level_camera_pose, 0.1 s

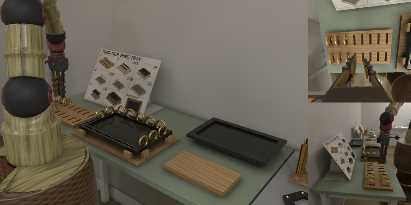R -439 531 1427, -3 100 3, 77 4 -64, 24. Base. Camera 635, 1 37 93, 100 -2 0
R390633607497600503577504436024 B500500500

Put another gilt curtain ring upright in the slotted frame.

R378635614496600504577505436024
